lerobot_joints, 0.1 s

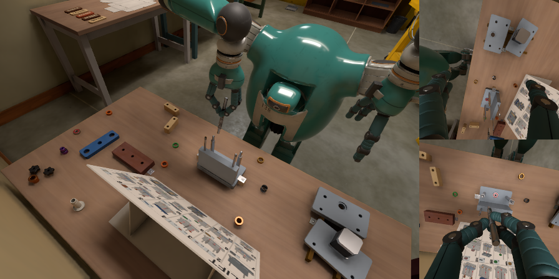R joints 123 60 -82 105 -62 92 148, 408 -108 290, 0 0 -100, -22 97 0, 0, tips 0 -8 145, 12 10 147, -12 3 146. L joints 113 84 -61 122 -55 104 83, 319 224 333, 1 0 -100, 98 22 0, 126, tips 0 75 145, 12 -74 147, -12 -74 147. Torso joints 471. Base. Camera 816 104 682, -56 -34 -75, -57 82 6
{"right_j1.pos": 122.8, "right_j2.pos": 60.0, "right_j3.pos": -81.9, "right_j4.pos": 104.9, "right_j5.pos": -62.1, "right_j6.pos": 91.7, "right_j7.pos": 148.2, "right_grip.pos": 0, "right_thumb_x.pos": 0.0, "right_thumb_y.pos": -8.3, "right_thumb_z.pos": 145.1, "right_index_x.pos": 11.5, "right_index_y.pos": 10.0, "right_index_z.pos": 147.0, "right_middle_x.pos": -11.5, "right_middle_y.pos": 3.1, "right_middle_z.pos": 145.8, "left_j1.pos": 113.4, "left_j2.pos": 83.5, "left_j3.pos": -60.6, "left_j4.pos": 122.0, "left_j5.pos": -54.7, "left_j6.pos": 104.3, "left_j7.pos": 83.3, "left_grip.pos": 100, "left_thumb_x.pos": 0.0, "left_thumb_y.pos": 75.1, "left_thumb_z.pos": 145.4, "left_index_x.pos": 11.5, "left_index_y.pos": -74.1, "left_index_z.pos": 146.5, "left_middle_x.pos": -11.5, "left_middle_y.pos": -74.1, "left_middle_z.pos": 146.5, "t1.pos": 471.1, "forward.pos": 0.0, "left.pos": 0.0, "turn_left.pos": 0.0}

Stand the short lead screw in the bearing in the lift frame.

{"right_j1.pos": 119.7, "right_j2.pos": 57.8, "right_j3.pos": -83.7, "right_j4.pos": 110.0, "right_j5.pos": -65.8, "right_j6.pos": 85.8, "right_j7.pos": 146.0, "right_grip.pos": 0, "right_thumb_x.pos": 0.0, "right_thumb_y.pos": -3.9, "right_thumb_z.pos": 142.7, "right_index_x.pos": 11.5, "right_index_y.pos": 3.7, "right_index_z.pos": 144.7, "right_middle_x.pos": -11.5, "right_middle_y.pos": 2.3, "right_middle_z.pos": 145.5, "left_j1.pos": 113.4, "left_j2.pos": 83.5, "left_j3.pos": -60.7, "left_j4.pos": 122.0, "left_j5.pos": -54.8, "left_j6.pos": 104.3, "left_j7.pos": 83.3, "left_grip.pos": 100, "left_thumb_x.pos": 0.0, "left_thumb_y.pos": 75.1, "left_thumb_z.pos": 145.4, "left_index_x.pos": 11.5, "left_index_y.pos": -74.1, "left_index_z.pos": 146.5, "left_middle_x.pos": -11.5, "left_middle_y.pos": -74.1, "left_middle_z.pos": 146.5, "t1.pos": 471.2, "forward.pos": 0.0, "left.pos": 0.0, "turn_left.pos": 0.0}
